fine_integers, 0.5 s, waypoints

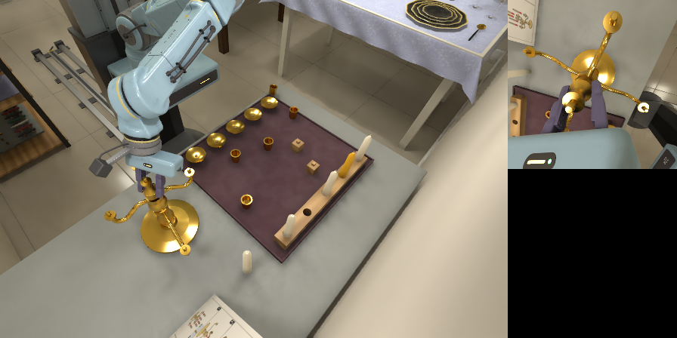R 573 -327 187, 20 -40 -90, -89 -45 1, 30. Camera 941 -390 684, -39 42 -82, 72 70 2
57330,-32706,18663,24243,-14817,5621,3029

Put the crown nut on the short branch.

57299,-32049,18559,20512,-18862,4723,0
